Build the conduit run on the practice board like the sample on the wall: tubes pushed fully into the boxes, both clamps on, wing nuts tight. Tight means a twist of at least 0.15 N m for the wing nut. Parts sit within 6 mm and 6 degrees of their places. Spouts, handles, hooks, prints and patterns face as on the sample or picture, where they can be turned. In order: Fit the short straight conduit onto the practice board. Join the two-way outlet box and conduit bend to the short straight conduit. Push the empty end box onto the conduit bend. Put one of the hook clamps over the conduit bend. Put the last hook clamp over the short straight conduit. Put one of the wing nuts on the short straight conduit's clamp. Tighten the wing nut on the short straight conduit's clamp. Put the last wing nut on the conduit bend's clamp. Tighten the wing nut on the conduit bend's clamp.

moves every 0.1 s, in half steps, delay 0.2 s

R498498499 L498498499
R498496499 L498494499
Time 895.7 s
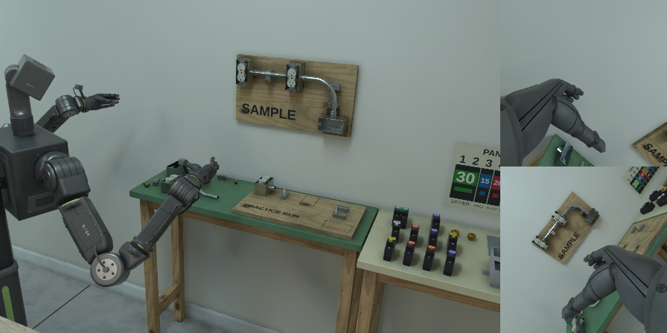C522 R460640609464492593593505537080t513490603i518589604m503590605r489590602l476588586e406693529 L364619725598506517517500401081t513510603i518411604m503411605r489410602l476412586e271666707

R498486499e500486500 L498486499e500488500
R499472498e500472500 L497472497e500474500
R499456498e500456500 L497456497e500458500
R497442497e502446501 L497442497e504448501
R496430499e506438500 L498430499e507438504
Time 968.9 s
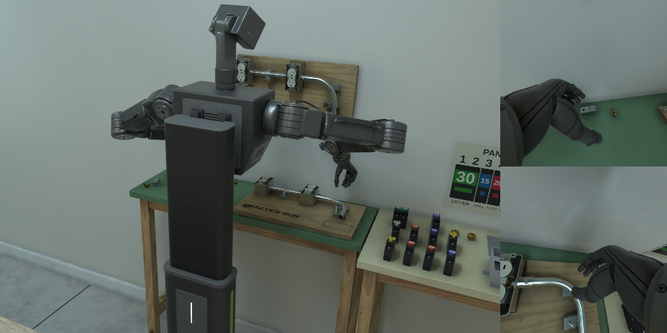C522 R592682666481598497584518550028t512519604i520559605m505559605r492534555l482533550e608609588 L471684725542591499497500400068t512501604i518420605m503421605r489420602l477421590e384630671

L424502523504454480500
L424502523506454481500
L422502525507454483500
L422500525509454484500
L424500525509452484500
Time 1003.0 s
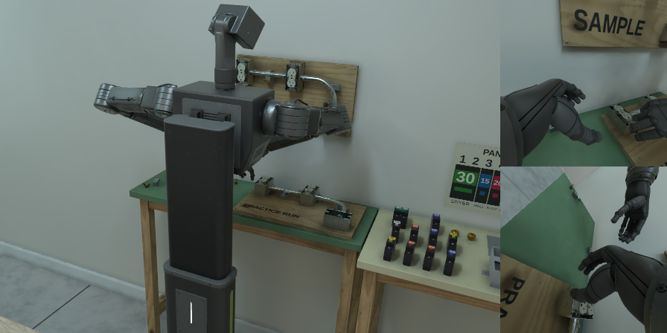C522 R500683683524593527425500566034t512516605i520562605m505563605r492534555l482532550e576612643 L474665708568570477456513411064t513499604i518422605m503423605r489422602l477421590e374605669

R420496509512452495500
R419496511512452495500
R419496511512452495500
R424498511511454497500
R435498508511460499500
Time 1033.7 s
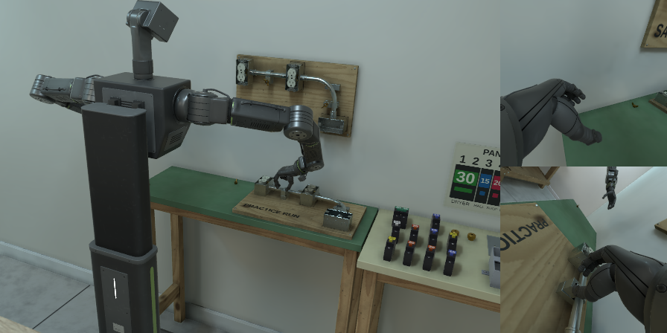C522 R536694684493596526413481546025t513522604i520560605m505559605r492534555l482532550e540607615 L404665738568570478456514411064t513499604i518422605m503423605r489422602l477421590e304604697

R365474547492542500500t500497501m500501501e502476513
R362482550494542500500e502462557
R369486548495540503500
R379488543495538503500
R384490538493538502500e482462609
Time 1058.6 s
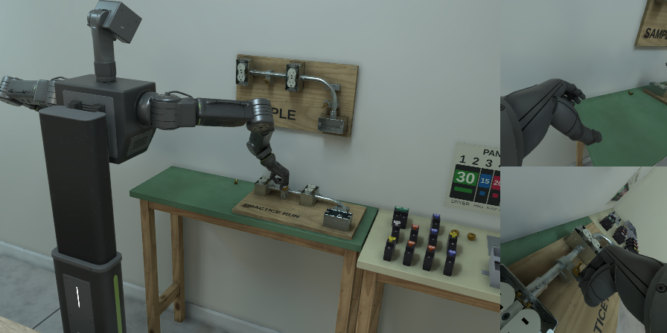C522 R535695683500600500597500475000t518537567i514541605m505536563r492534556l482532550e508605628 L378665725568570477456514411064t513499604i518422605m503423605r489422602l477421590e278604685

hold
Ri500501500
R502500499
hold
hold
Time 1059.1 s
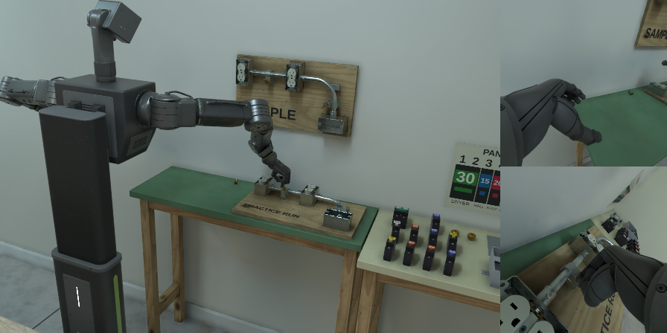C522 R537695687500600500597500475000t518537567i515539604m505536563r492534556l482532550e507607631 L378665726568570477456514411064t513499604i518422605m503423605r489422602l477421590e278604685

R510498501i500502501
R520498502
R530498498
R531500493i499503501
R524500490
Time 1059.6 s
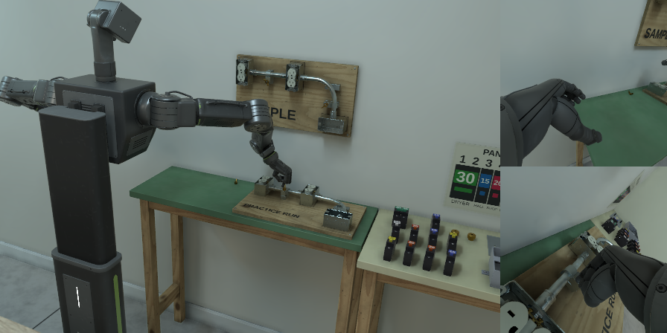C522 R539695687500600500597500475000t517537567i515538604m505536563r492534556l482532550e507607631 L378665726568570477456514411064t513499604i518422605m503423605r489422602l477421590e278604685

hold
Ri499506502
hold
hold
hold
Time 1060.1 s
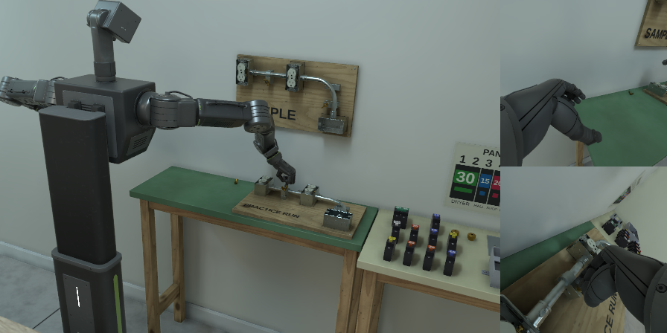C522 R542695687500600500597500475000t517537567i515536603m505536563r492534556l482532550e507607631 L377665726568570477456514411064t513499604i518422605m503423605r489422602l477421590e278604685

R507500490i498507502
R509500484
R508500480i498508502
R507500477
R504500478i498509503
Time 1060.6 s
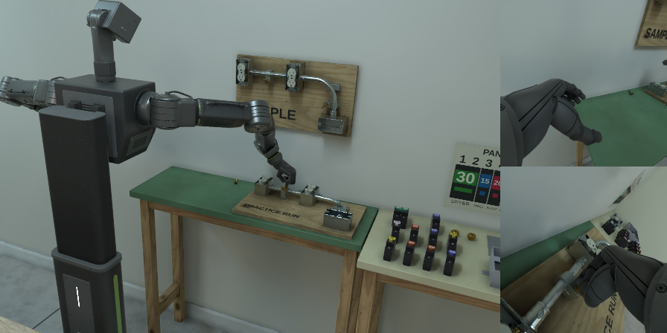C522 R542695686500600500597500475000t517536568i515535603m505536563r492534556l482532550e507607630 L377665726568570477456514411064t513499604i518422605m503423605r489422602l477421590e278604685

Ri498510503
hold
R503500484i498512504
hold
Ri497512504
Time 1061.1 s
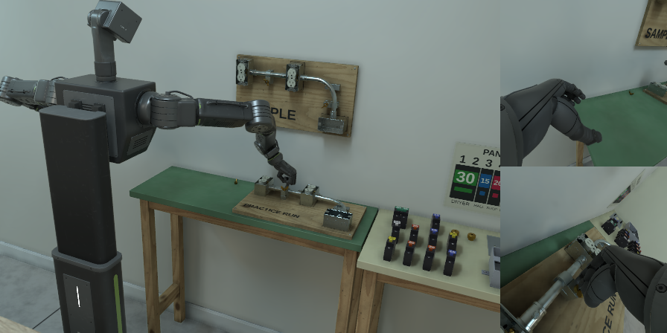C522 R543695685500600500597500475000t517536568i515536603m505536563r492534556l482532550e508607629 L377665726568570477456514411064t513499604i518422605m503423605r489422602l477421590e278604685

R500500492i497515504
R496498507
R494494513i496518505
R497488511
R498474506i497515503e498482506
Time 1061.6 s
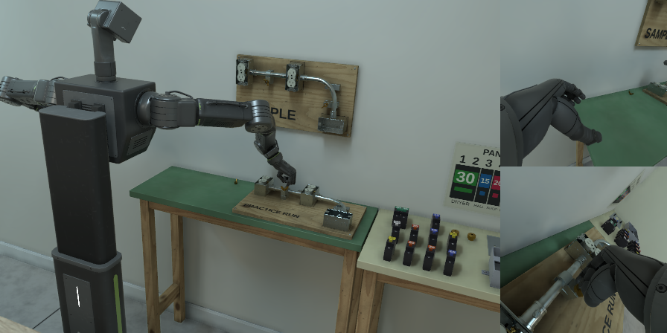C522 R542694686500600500597500475000t518537567i515540604m505536563r492534556l482532550e508607629 L377665726568570477456514411064t513499604i518422605m503423605r489422602l477421590e278604685

R499458502i499504501
R498454499i501493499
Ri502490498
Ri501491498
Ri501494499
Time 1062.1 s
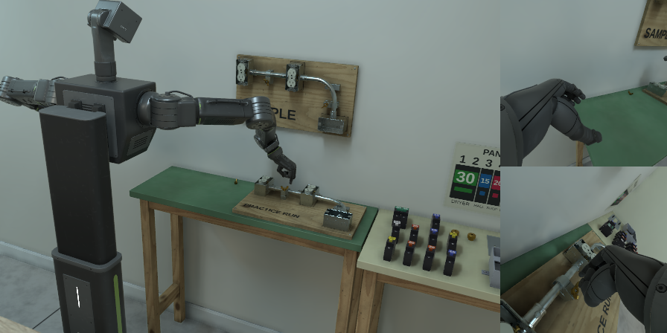C522 R542688687500600500597500475000t518537567i513551607m505536563r492534556l482532550e508604629 L378665726568570477456514411064t513499604i518422605m503423605r489422602l477421590e279604685

Ri500496499
Ri501496499
hold
Rt500500507i500505502m500500504
R499498498t498493525i500522504m499504519
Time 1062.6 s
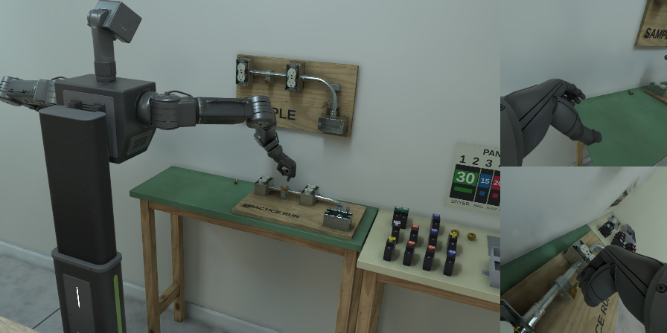C522 R542687687500600500597500475000t518537567i514542605m505536563r492534556l482532550e508603629 L378665726568570477456514411064t513499604i518422605m503423605r489422602l477421590e278604685

Rt496472536i501537501m499523536
Rt496457529i503537499m500544537
Rt497460514i505526497m501548524l501500500
Rt499474501i503517496m501530508
Ri503509497m501516500
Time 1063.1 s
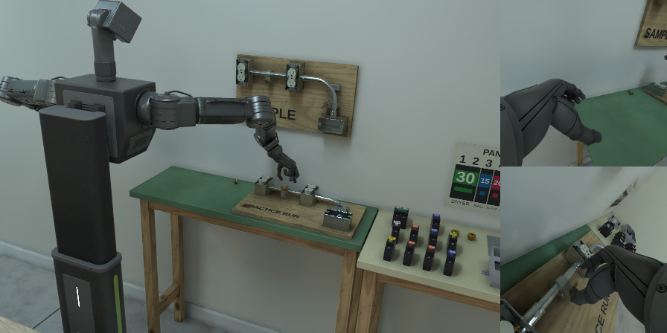C522 R542687687500600500597500475051t513507605i516577607m504565603r492534556l482532550e508603629 L378665726568570477456514411064t513499604i518422605m503423605r489422602l477421590e278604685

hold
hold
hold
R484498510500498500500t500507501i501499500m500496500
R468498522500496500500t500513501i500493500m500490500
R441500545500492500500t500515501i500491500m500488500
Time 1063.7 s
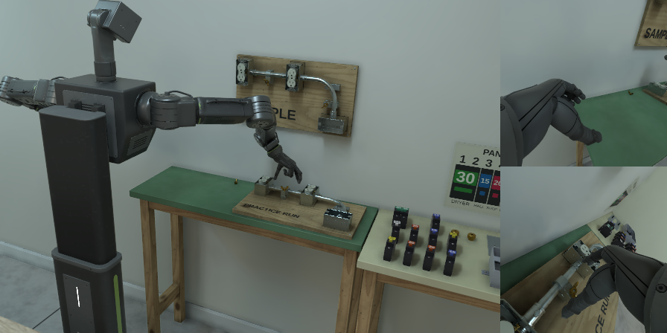C522 R542687687500600500597500475080t513490603i519585606m505589605r492534556l482532550e508603629 L378665726568570477456514411064t513499604i518422605m503423605r489422602l477421590e278604685

R419500561500488500500t500512500i500493499m500488500e474504553
R402500577500486500500t500512500i500493499m500488500e463506566
R394500583500484500500t500513500i500491499m500488500e456502570
R391500586502484501500t500507500i500489500m500488500
R389500584502482501500t500504500i500490500m500495500
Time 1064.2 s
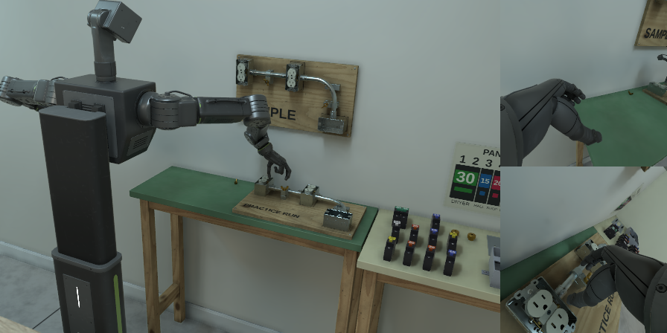C522 R531688696500600499598499481054t513507605i520575606m505574605r492534556l482532550e505603636 L378665726568570477456514411064t513499604i518422605m503423605r489422602l477421590e278604685

R389502584502484501500t500503500i500495500m500495500
R389506584500484500500i500499500m500498500
R389512584500484500500t501515497i500493499m500491498r500500498l500501499e421526575
R392522582500484500500t500502500i500499500m500499500r500501500l500501500e412530572
R403542571502484501500t499498500i500499500r500501500
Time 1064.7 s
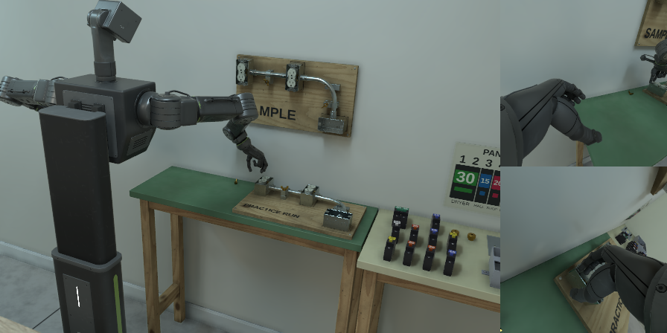C522 R509688714501600500600499492033t513517605i520563605m505562605r492534556l482532550e494606650 L378665726568570477456514411064t513499604i518422605m503423605r489422602l477421590e278604685

R422556558502488501500r500500501l500500501
R450562535502492501500
R474554517t500499500
R493536504
hold
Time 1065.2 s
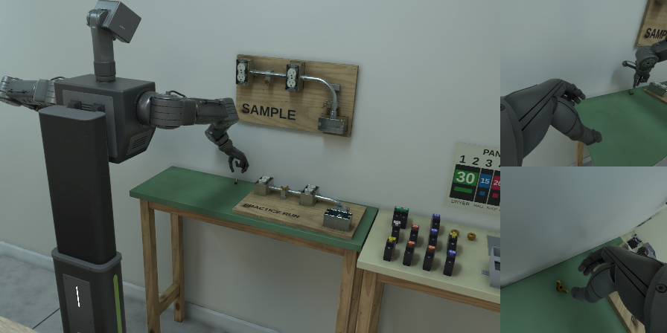C522 R490698729500600500600500502031t512518604i520561605m505561605r492534556l482533550e475617663 L377665726568570477456514411064t513499604i518422605m503423605r489422602l477421590e278604685

hold
hold
hold
hold
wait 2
R502498494
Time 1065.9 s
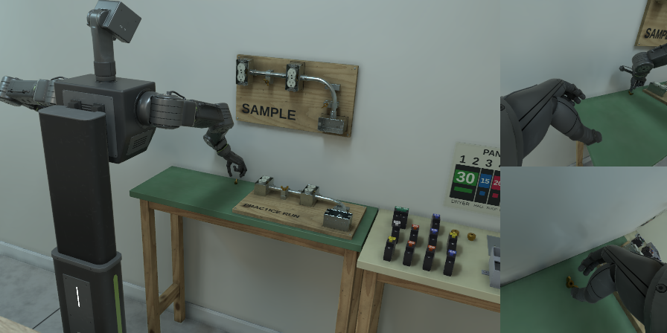C522 R489701729500600500600500502031t512518604i520561605m505561605r492534556l482533550e474619663 L377665726568570477456514411064t513499604i518422605m503423605r489422602l477421590e278604685

hold
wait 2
R501516498500498500500
R502532499500496500500
R501544498
R501542498
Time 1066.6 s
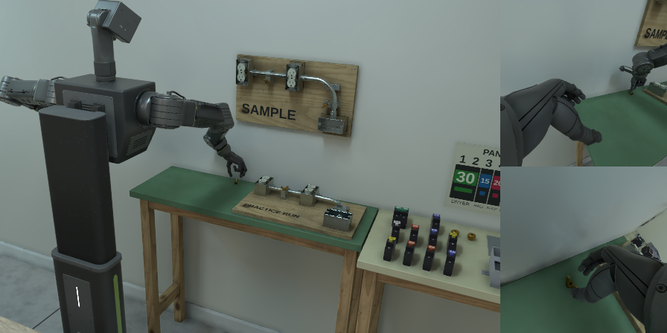C522 R489701729500600500600500502031t512518604i520561605m505561605r492534556l482533550e474619663 L378665726568570477456514411064t513499604i518422605m503423605r489422602l477421590e278604685

R501530496
R501516496
hold
hold
hold
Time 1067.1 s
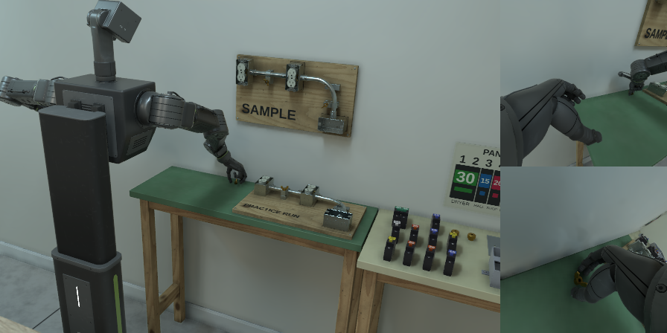C522 R489709729500600500600500504031t512518604i520561605m505561605r492534556l482533550e469625663 L377665726568570477456514411064t513499604i518422605m503423605r489422602l477421590e278604685

Rt500503500i500498500m500497500
Rt500505500i500495500m500495500
hold
Rt500504500i500495500m500495500
Rt500504500i500495500m500495500
Ri500495500m500495500
